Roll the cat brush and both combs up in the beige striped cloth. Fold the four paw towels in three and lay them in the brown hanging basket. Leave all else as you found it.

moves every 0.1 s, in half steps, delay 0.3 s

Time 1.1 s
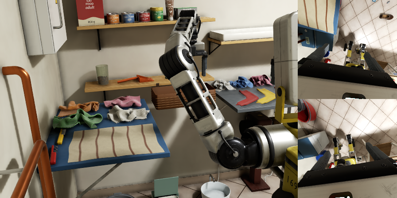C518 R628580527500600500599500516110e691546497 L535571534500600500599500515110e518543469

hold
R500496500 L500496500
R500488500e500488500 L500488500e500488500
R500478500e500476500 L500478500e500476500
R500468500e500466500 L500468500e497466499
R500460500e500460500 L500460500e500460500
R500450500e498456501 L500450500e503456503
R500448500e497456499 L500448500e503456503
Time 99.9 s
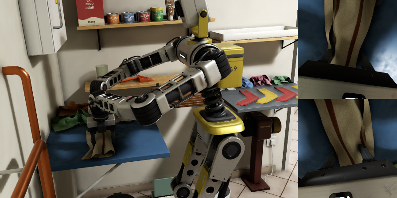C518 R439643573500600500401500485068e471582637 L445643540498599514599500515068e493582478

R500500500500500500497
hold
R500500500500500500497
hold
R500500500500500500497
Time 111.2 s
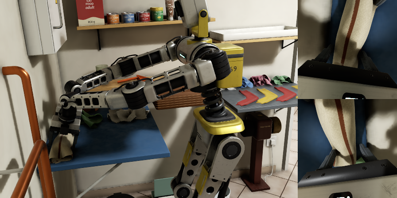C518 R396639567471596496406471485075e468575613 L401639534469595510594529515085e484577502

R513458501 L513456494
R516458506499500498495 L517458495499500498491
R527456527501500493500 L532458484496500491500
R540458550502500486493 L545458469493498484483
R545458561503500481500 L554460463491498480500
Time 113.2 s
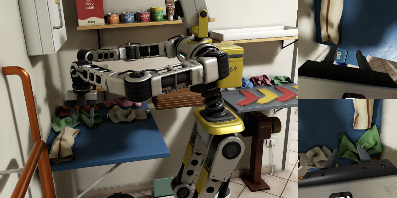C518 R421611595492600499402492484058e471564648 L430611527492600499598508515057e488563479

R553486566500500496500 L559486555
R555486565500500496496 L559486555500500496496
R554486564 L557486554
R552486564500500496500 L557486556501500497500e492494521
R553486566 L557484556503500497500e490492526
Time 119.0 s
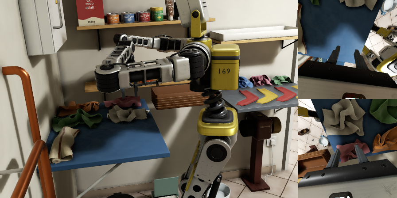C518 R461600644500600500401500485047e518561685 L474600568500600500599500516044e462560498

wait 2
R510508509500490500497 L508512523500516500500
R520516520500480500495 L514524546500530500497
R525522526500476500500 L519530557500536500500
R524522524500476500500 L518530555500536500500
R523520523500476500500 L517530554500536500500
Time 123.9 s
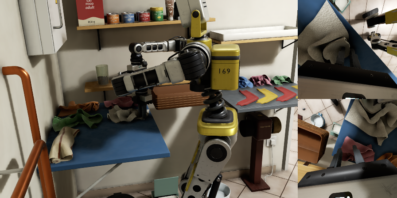C518 R479615661500600500430500428034e542565696 L484644616499600501565502424015e470579545

L498510501497500499500
L498510501498500501495
L496510502
hold
hold
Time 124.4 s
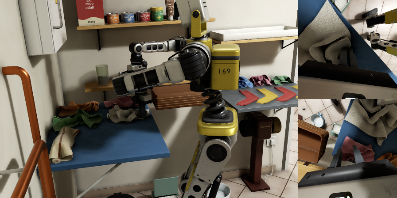C518 R479615661500600500430500428034e542565696 L484644616500600501565501424005e470579545

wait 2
R502504495 L500502496
R504508489 L502492490
R504510485 L503484488
R506508484 L504478489
R507506486 L505476491
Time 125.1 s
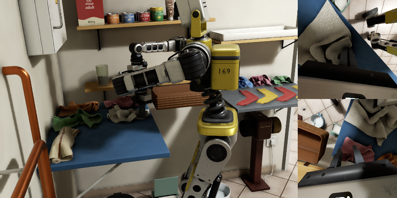C518 R479615660500600500430500428034e542565696 L484643616499600500565501424003e470579546

R505508487 L504478489
R504510485 L505486476503496501500
R506510484 L506492464503494503500
R507510482 L506496460504494505500
R507512482 L506496460504496505500
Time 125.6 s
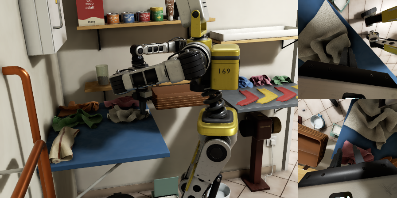C518 R480618656500600500430500428034e541566695 L485637612499600501566501425003e467576541

R506514484 L506498460504496505500
R506512484 L506498460505494507500
R505512482 L506496460505494507500
R505512482 L506496460506494504500
R506512484 L504496459506494504500e493492459
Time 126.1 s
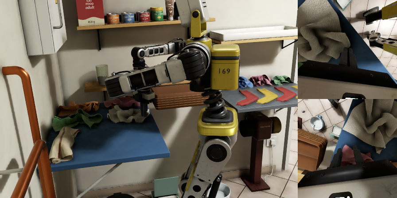C518 R482621652500600500430500428034e540567695 L487636602495600505569507428003e465576533

R506512484 L506496460504494505500
R506512484 L506496460505496507500
R506510484 L505498463504496505500
R504506489 L503498477503496503500
hold
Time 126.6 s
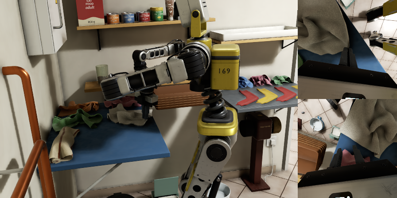C518 R484624647500600500430500428034e539569694 L489635591489599510572515432003e463575522

hold
L500500500
hold
hold
hold
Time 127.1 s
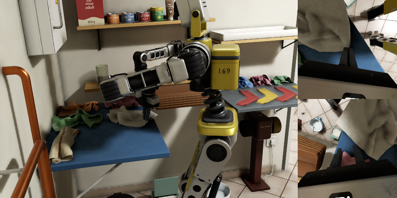C518 R484625646500600500430500428034e538570694 L489635587487598512573517434003e463575517

hold
R499496492 L490502487500506500500
R499492483 L479502472500512500500
R498490477 L474502466500514500500
R497490477 L474502466500514500500
R497490479 L477502467500514500500
R499490478 L475502467500514500500
R499490478e482494495 L475502467500514500500
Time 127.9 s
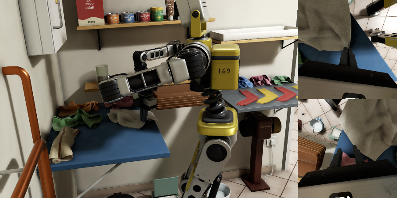C518 R484624643500600500430500428034e536570693 L485635582488598513568517429003e462574510

R497492479 L474502466500514500500
R497492479 L474502466500514500500
R498492477 L477504467500514500500
R501494467500504500500 L487504460500510500500
R502498455500508500500 L497502453500508500500
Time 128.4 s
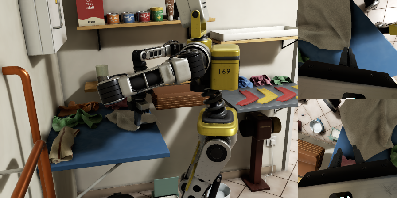C518 R484621637500600500430500428034e531569691 L479636573490598514558517421003e464571497

R505500452500508500500 L501502452501506502500
R505500452500508500500 L501504452500506500500
R503500453500510500500 L502504451498506501500
R502500451500510500500 L502504449498506501500
R504500450500510500500 L501502452500506500500
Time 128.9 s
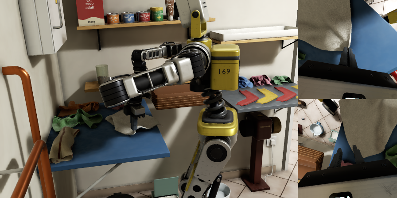C518 R484620627500600500427500431034e524571687 L476636562491598515551518416003e469569483

R504500455500508500500 L500502454e531484456
R502500471 L500502471500504500500
hold
hold
hold
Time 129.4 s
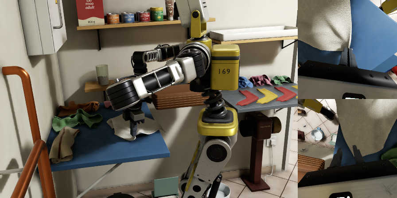C518 R485620614500600500421500438034e514573680 L476637549492598515546518413003e477566470

hold
hold
R501500502500502500500 B500500501
L499500503 B500500503
R499500503 L497500503 B499500505
R500500504 L495500504500502500500 B498500508
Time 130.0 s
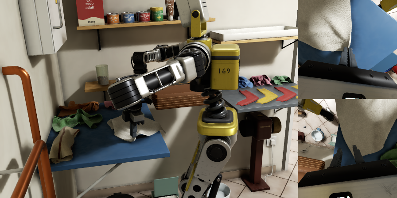C518 R485620613500600500421500438034e513573679 L476637547492598516545518413003e478565469

R501500506500502500500 L494500507 B498500510
R501500508500504500500 L495500509500504500500 B498500512
R500502511500504500500 L492500512500504500500 B498500513
R502500514500504500500 L491500515500504500500 B498500515
R505500515500506500500 L492500517500506500500 B497500517
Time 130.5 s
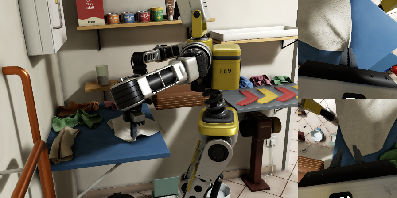C518 R485620612500600500422500438034e512573678 L476638546492598515547518413003e480566468

R503500516500506500500 L490500517500506500500 B497500519
R504500518500506500500 L489498520500506500500 B497500520
R504500520500506500500 L488498523500508500500 B497500521
R505500522500508500500 L487500525500508500500 B496500522
R506500524500508500500 L487500525501508502500 B496500523
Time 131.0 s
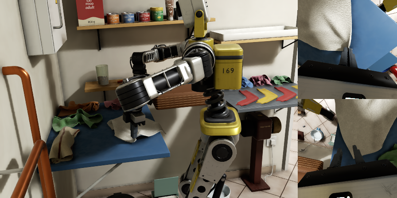C518 R484620611500600500423500436034e509573678 L476637545491598515548517414003e485566467

R506500524500508500500 L487500525500508500500 B496500524
R507500525500510500500 L485500526500510500500 B496500524
R507500525500510500500 L484500529500510500500 B496500524
R508500527500510500500 L485500531500510500500 B496500524
R508500527500510500500 L487500530500510500500 B497500523
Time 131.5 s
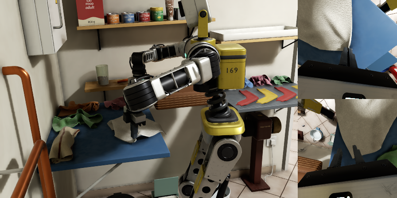C518 R483620610500600500424500436034e507572678 L477638544492599515549517415003e489566466

R507500525500508500500 L486500528501510502500 B497500523
R507500525500508500500 L486500528501508502500 B496499522
R509500525500510500500 L486500528500508500500 B496499521
R509500525500510500500 L488500527500510500500 B497500520
R506500524500508500500 L487500525500510500500 B497500519
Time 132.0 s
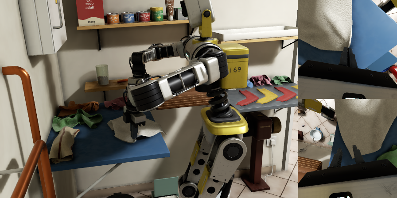C518 R483620610500600500424500435034e506571678 L477638544491598515549518414003e495567467

R506500519500508500500 L488500523500508500500 B497500518
R507500521500508500500 L491498524500506500500 B497500516
R507500521500506500500 L490498522500506500500 B498500514
R505500517500506500500 L491500519500508500500 B498500512
R505500515500506500500 L492500517500506500500 B499500511
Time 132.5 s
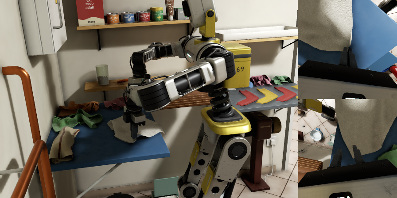C518 R484620610499600500423499436034e505569679 L477638545491599515548517414003e500568468

R506500515500504500500 L496500515500504500500 B499500509
R506500513500504500500 L495500513500504500500 B499500506
R505500511 L497500512500504500500 B499500503
R504500509500504500500 L498500510500504500500
R502500505 L499502507
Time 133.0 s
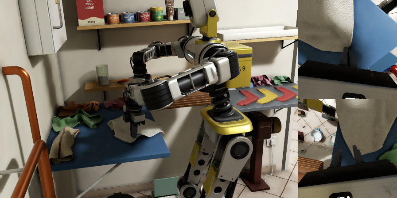C518 R485620612499600500422499437034e506568681 L476637546492599515547517414003e502568470

hold
R501500502
L500500500
hold
hold
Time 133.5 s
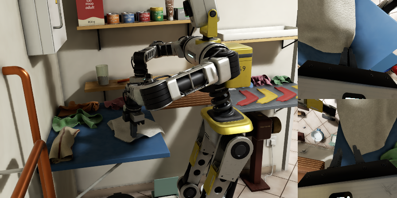C518 R485620613499600500421499439034e508567682 L476638547492599515546517413003e502568472

R497494499 L483500497497512499500
R492488497 L467500490497524499500
R489486496 L460500489496528500500
R491486495 L460502489496528500500
R492486497 L460502489496528500500
R490486498 L460502489496528500500
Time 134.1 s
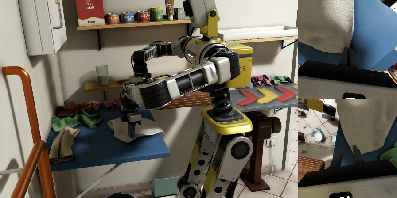C518 R484619613499600500421499439034e507567681 L473638547494599514539516409003e501568472

R489486496 L460500489496528500500
R489486496 L460500489496528500500
R492488497 L460502489496528500500
R492486497500502500500 L460502489496528500500
R489484494500514500500 L461502486497526499500
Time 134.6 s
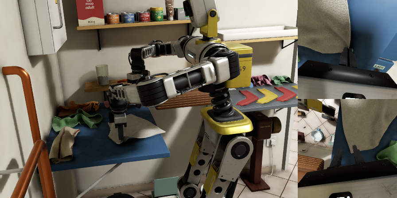C518 R482615612499600500421499439034e505566680 L461638543498599511511511401002e498567477

R483484492500526500500 L460502483498526501500
R483484492500532500500 L459502481500524500500
R483482492500534500500 L460500483500524500500
R483482492500534500500 L460500485501524502500
R483484492500534500500 L460500483501524502500
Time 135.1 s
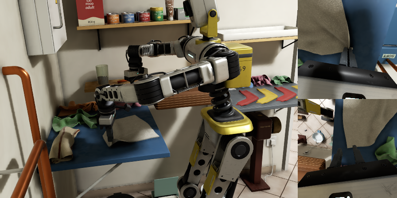C518 R479611610499600500415499447034e503566678 L451638540501600509489509401002e496567482

R483484492500534500500 L459502481500524500500e492496526
R486484493499530498500 L462502484500522500500
R491490495499518498500 L474500492498514501500
hold
hold
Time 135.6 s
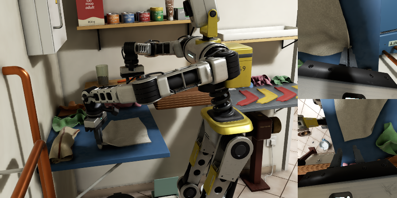C518 R474606608500600500403500476034e499565675 L440639535503600509468509406002e494568487

hold
hold
L499504498500500500510
L498510496500500500513
L498512495
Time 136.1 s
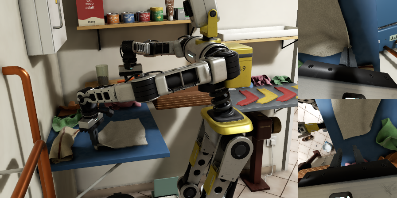C518 R473605608500600500401500484034e498565674 L437639534504600508462509408002e493568490

L498512496500500500509
L498512496
L498508496500500500504
R499504503 L499492492
R500510504 L497474488500500500504
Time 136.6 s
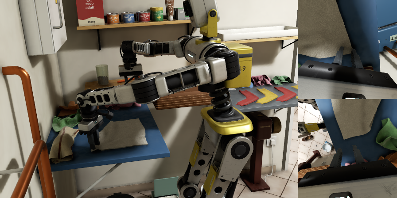C518 R473605608500600500401500484034e498565674 L436642533504600508462509408024e493570491

R501512506 L496466486
R499512507 L501466487500498500500
R500512504501492502500 L516472493498486501500
R502514504500482500500 L533478501498472501500
R504514505500478500500 L541480504497466499500
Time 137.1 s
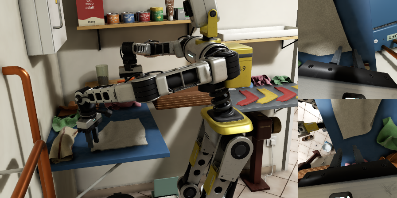C518 R473607609500600500401500484034e499565675 L436637530503600508462508408032e494568489

R504516505500478500500 L542480506496466500500e508478473
R503516503500478500500 L542482506496466500500
R503514503500478500500 L542482506496464500500
R504514505500478500500 L542482506497464499500
R502516505500478500500 L542480506497464499500
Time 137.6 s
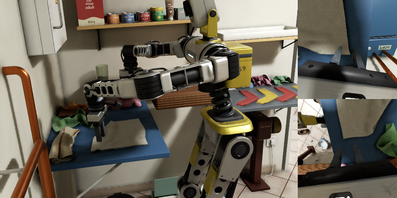C518 R474611610500600500406500466034e501567676 L446630531501600505491505401032e497562479

R502516505500478500500 L542480506495466498500
R503516503500478500500 L542480506495466498500
R504516505500478500500 L542482506496464500500
R502514505500478500500 L544484507497464499500e505480487
R503514503500480500500 L547490512499466498500e504484489
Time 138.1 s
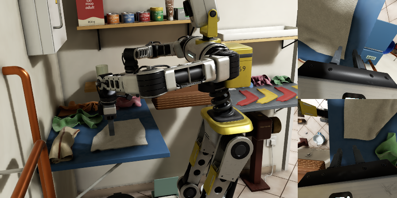C518 R475616611500600500415500447034e502568678 L458625533500600501523501403032e499558474

R503514501500482500500 L551500517500468500500
R502514499500482500500 L554506518500468500500
R502514499500482500500 L554506518499468498500
R502514499500484500500 L552504519499468498500
R503512501500484500500 L553504520500468500500
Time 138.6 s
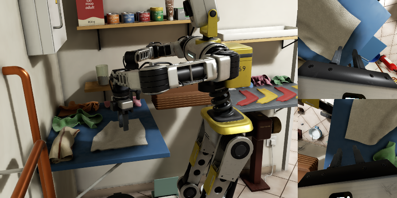C518 R476619612500600500425500433034e503568678 L469623535499600500550501413032e501556471

R503512501500482500500 L555504520500466500500
R503514501500482500500 L554506518500466500500
R503514501500482500500 L552506519500468500500
R502514499500484500500 L549504518501470497500
L532502512501480497500
